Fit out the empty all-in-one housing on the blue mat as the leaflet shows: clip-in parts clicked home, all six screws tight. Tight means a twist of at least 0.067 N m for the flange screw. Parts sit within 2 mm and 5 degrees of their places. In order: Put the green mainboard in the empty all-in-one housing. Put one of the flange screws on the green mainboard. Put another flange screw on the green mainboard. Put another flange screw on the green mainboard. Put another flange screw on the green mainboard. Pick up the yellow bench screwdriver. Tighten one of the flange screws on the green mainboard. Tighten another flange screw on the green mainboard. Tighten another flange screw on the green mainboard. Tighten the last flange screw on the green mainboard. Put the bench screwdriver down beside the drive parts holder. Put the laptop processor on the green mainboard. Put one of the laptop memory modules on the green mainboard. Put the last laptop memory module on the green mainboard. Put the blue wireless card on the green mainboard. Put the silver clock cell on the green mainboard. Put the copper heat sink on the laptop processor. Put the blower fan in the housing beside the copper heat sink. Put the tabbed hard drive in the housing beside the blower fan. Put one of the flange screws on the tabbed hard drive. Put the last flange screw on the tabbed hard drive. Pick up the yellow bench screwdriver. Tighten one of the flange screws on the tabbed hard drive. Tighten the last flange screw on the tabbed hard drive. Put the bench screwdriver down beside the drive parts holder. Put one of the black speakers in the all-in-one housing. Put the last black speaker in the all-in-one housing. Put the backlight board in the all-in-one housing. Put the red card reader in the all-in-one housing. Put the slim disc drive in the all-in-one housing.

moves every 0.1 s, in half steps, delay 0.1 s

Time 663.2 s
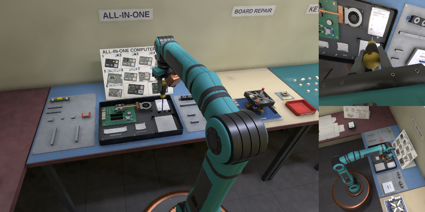C541 R508654465500600500580500560031

R501494498500496500500
R501486498500486500500
R500486497500448500500
R497488495500406500500
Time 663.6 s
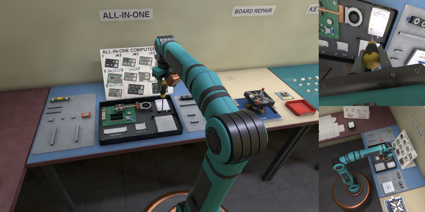C541 R509653465500600500577500563031

R495494493500372500500
R496498493500356500500
R499498491501350502500
R501498491501350502500
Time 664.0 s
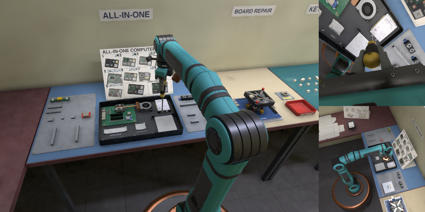C541 R508653464500600500522500598031

R503498492502348502500
R503496492502348500500
R504496493502348501500
R506496494500348500500
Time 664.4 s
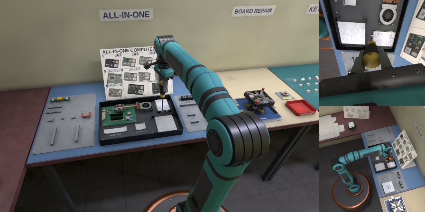C541 R508653463500600500443500582031

R507498495500348500500
R506498495500348500500
R507498497501348502500
R507496496500348502500
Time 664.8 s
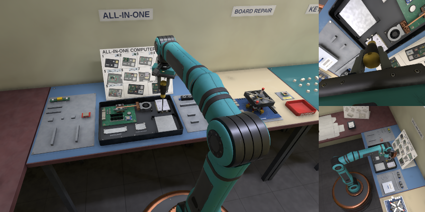C541 R509653463500600500401500514031

R506496500500348502500
R506496501500348500500
R506498502500348500500
R505498503500348500500
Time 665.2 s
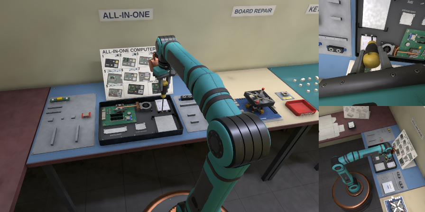C541 R510653463500600500423500437031

R504498504500348500500
R502498503500348500500
R501498504500348500500
R501496504500348500500
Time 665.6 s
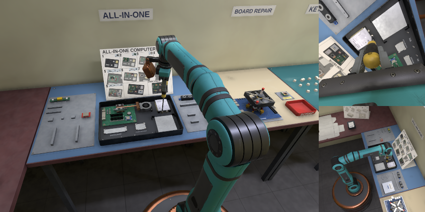C541 R510653464500600500494500400031

R500498504500354500500
R499504502500390500500
R500510500498440499500
R501510498500512500500
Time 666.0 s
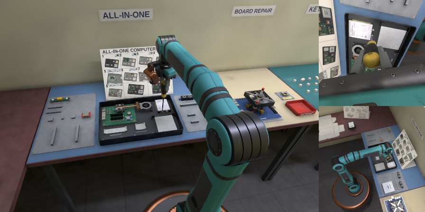C541 R510653465500600500562500421031

R501506496500576500500
R502502494500622500500
R503502492500644500500
R501502492500650500500
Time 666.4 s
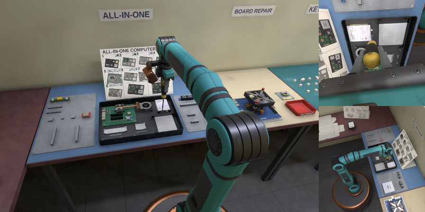C541 R510654464500600500530500404031

R500502492500650500500
R498502492500648500500
R496502493500648500500
R495502493500648500500
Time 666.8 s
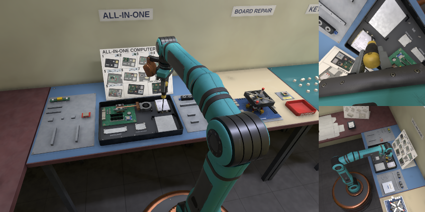C541 R510654463500600500452500412031

R495502493500648500500
R494502494500648500500
R493502496501648498500
R493502497501648498500
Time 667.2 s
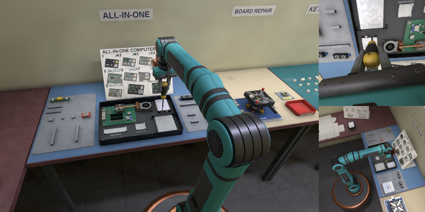C541 R510654463500600500404500473031

R494502499500648500500
R494502500500650500500
R496502501500650500500
R496502502500652500500
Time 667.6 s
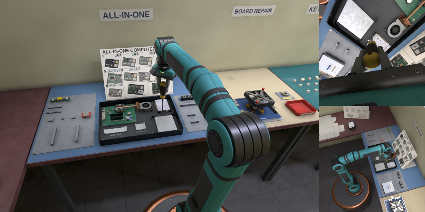C541 R508654463500600500414500550031

R498502504500654500500
R499502504500654500500
R500502504500656500500
R501502504500656500500
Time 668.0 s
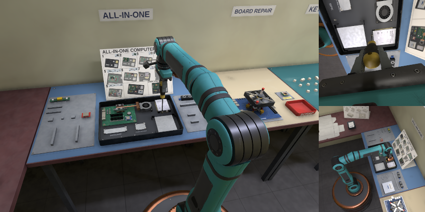C541 R508654464500600500478500598031

R502502504500656500500
R502502504500654500500
R503498503500636500500
R504490503500590500500
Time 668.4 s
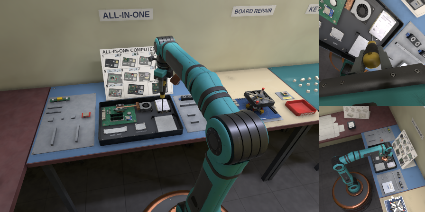C541 R508654465500600500557500582031

R503484500500528500500
R500486497500456500500
R498492493500400500500
R497498492500368500500
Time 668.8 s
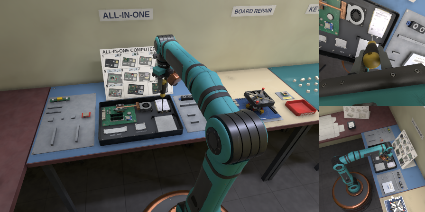C541 R508653465500600500567500574031

R497498492500354500500
R498498492501350502500
R500496492501348502500
R504496492500348500500
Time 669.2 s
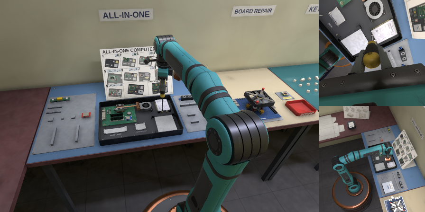C541 R508653464500600500495500600031

R503496492502348500500
R505498493502348501500
R506498494502348501500
R507498496500348500500
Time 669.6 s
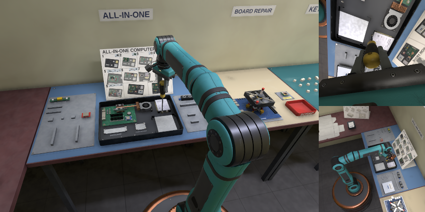C541 R508653463500600500423500564031

R507496496500348500500
R507496497500348500500
R508496497500348502500
R506498498500348502500
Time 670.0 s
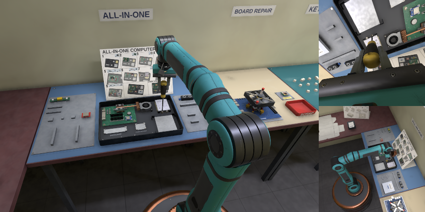C541 R509653463500600500401500487031

R506498501500348500500
R505498503500348500500
R505498504500348500500
R504496505500348500500
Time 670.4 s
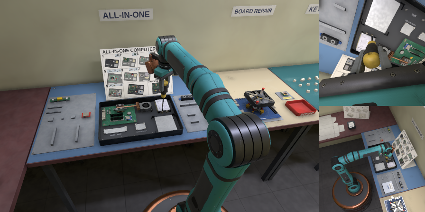C541 R510653463500600500442500418031

R502496503500348500500
R501496504500348500500
R500498504498348500500
R500498504498362500500
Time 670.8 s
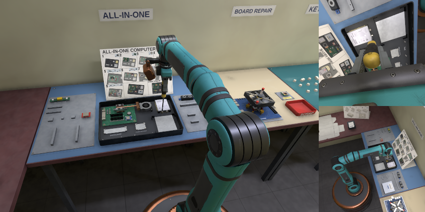C541 R510653464500600500521500402031

R499498502500404500500
R500498500500448500500
hold
R501498498500492500500
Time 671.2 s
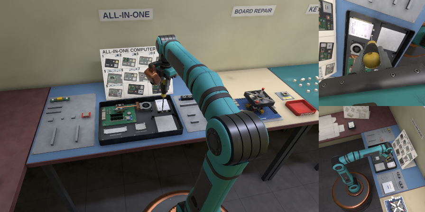C541 R510653465500600500566500425031

hold
hold
hold
R500504497
R500512497500508500500
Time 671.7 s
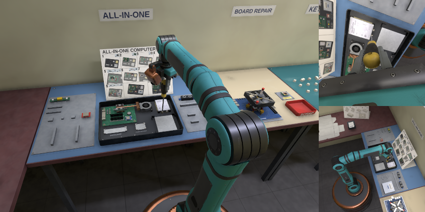C541 R510653465500600500568500427031

R501512496500546500500
R503506494500590500500
R504504493500626500500
R503502492500644500500
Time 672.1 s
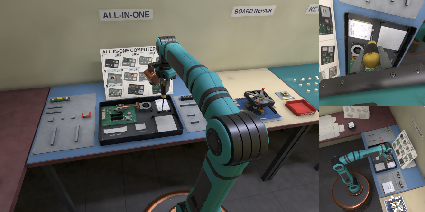C541 R510654464500600500553500415031

R501504492500650500500
R500504492500650500500
R498504492500650500500
R496504493500648500500
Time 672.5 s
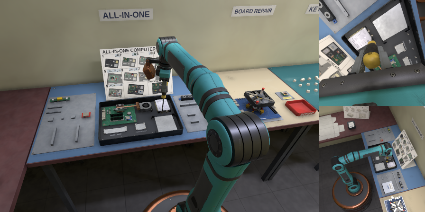C541 R510654464500600500478500402031

R495504494500648500500
R494504495500648500500
R494504495500648500500
R493504496500648500500
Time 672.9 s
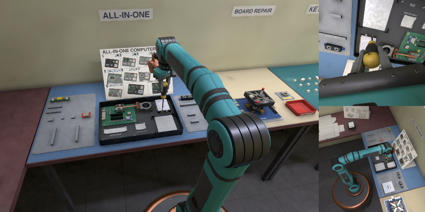C541 R510654463500600500415500448031

R494504498500648500500
R494504499500648500500
R494504500500648500500
R494504501500648500500
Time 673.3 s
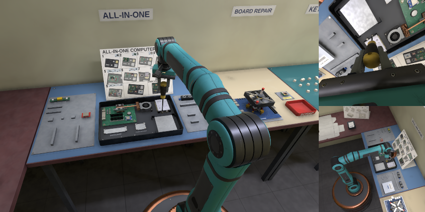C541 R509654463500600500403500525031

R495504503500650500500
R498504504500652500500
R499504504500654500500
R500504504500654500500
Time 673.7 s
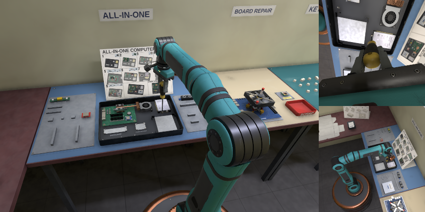C541 R508654463500600500451500587031

R501504504500656500500
R502504504500656500500
R505504506500656500500
R505498503500632500500
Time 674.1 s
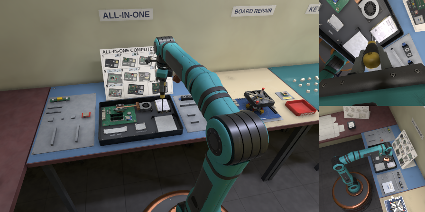C541 R508654464500600500532500595031

R504490502
R502486499500518500500
R498486496500448500500
R497492495502396501500
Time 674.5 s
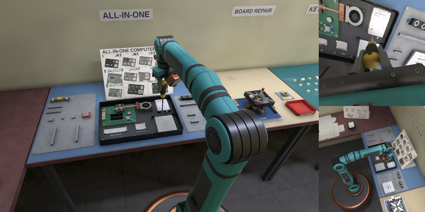C541 R508654465500600500576500565031

R497496494501366501500
R498498494500354500500
R500498491500350500500
R500498492500350500500
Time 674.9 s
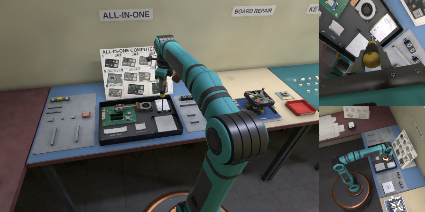C541 R508653464500600500524500597031

R502498492502350500500
R503496492502348500500
R506496491502348501500
R505496492500348500500
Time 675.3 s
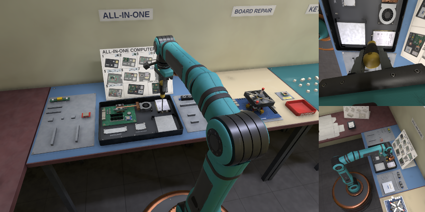C541 R508653463500600500445500584031

R506496494500348500500
R507498496500348500500
R507498497501348502500
R508498499500348502500
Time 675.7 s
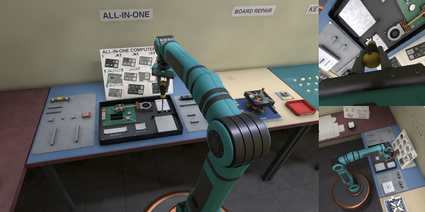C541 R509653463500600500401500516031

R508496498500348500500
R506496501500348500500
R505498503500348500500
R505498504500348500500
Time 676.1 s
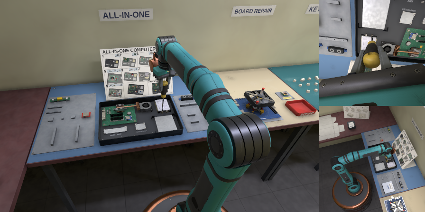C541 R510653463500600500421500438031

R504498505500348500500
R502496504500348500500
R501496504498348501500
R500498504498348500500
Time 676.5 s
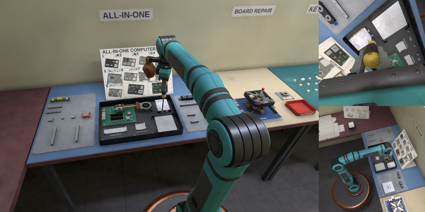C541 R510653464500600500492500400031

R499500504500366500500
R499508502500408500500
R501512498500468500500
R501510496500540500500
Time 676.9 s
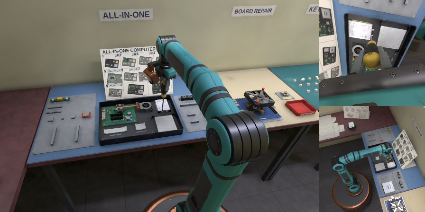C541 R510653465500600500561500421031

R502504494500596500500
R503504492500632500500
R502504492500646500500
R501504492500650500500
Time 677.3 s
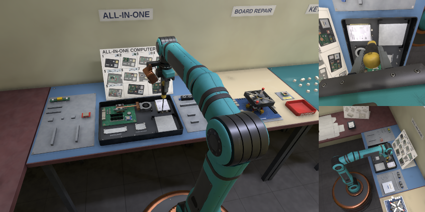C541 R510654464500600500532500405031

R499504492500650500500
R497504492500650498500
R496504493499650498500
R495504494500648500500
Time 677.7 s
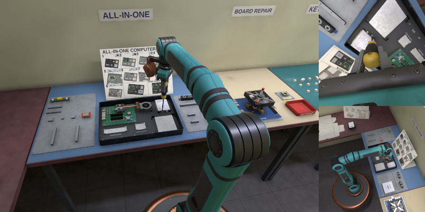C541 R510654463500600500454500411031

R495504494500648500500
R494504495500648500500
R493502496500648500500
R494502498500648500500
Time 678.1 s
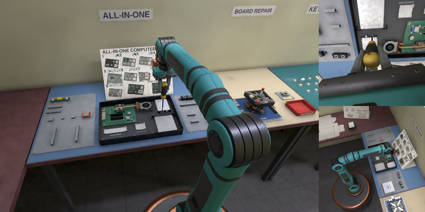C541 R509654463500600500404500471031

R494502499500648500500
R494502501500650500500
R494502502500652500500
R495502503500654500500
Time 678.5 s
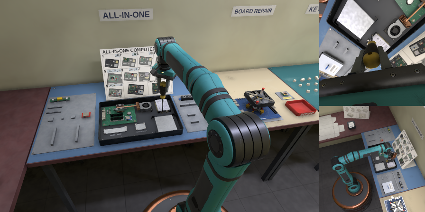C541 R509654463500600500412500548031

R498502504500654500500
R499502504500654500500
R500502504500656500500
R501502504500656500500
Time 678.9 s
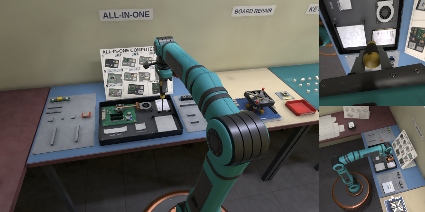C541 R508654464500600500476500597031

R504502504500656500500
R505502503500654500500
R503502503500624500500
R503502501500580500500
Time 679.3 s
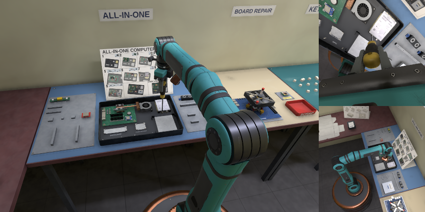C541 R508654465500600500555500584031

hold
hold
hold
hold
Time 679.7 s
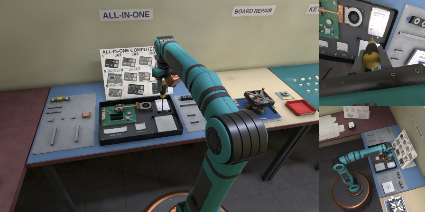C541 R508654465500600500579500561031

R501500498500498500500
R501498498500492500500
R501492498500490500500
R501488498500490500500
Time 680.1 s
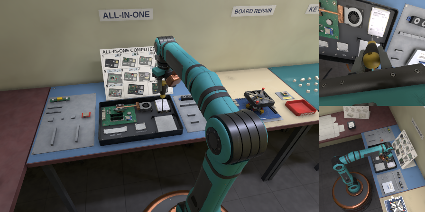C541 R509654465500600500579500562031

R500482497500484500500
R500482497500472500500
R500484497500448500500
R501486499500422500500
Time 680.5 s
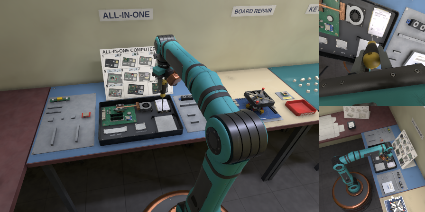C541 R508652465500600500573500568031

R503488500500394500500
R504488499501372502500
R506488499501362502500
R506488498503356501500
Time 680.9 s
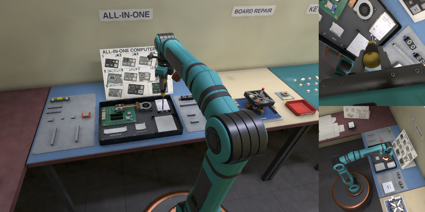C541 R509651465500600500531500595031

R506490499502356500500
R508492501502354500500
R508494500500354500500
R509494500500354500500
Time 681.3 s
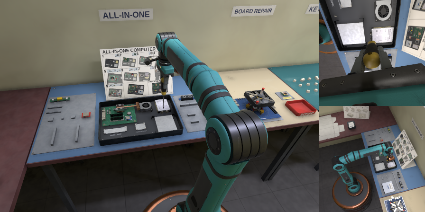C541 R510650465500600500455500589031

R508494499500356500500
R509494498500356500500
R509496500501356502500
R508496499501354502500
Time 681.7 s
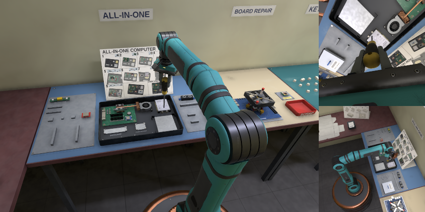C541 R511649465500600500405500531031

R508498499500354502500
R508498499500354500500
R508498500500354500500
R509496500500354500500
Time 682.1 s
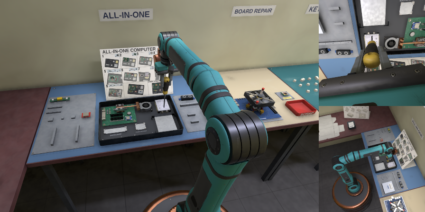C541 R512649466500600500411500454031

R510496500500354500500
R510498500500354500500
R509498500500356500500
R508498500500356500500
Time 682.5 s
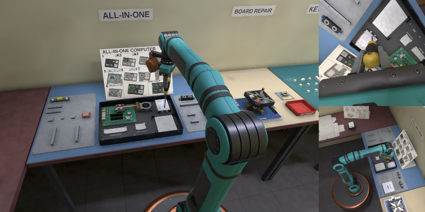C541 R513649466500600500471500404031

R508498499500356500500
R510498499500358500500
R510500501498362499500
R509500500498374499500
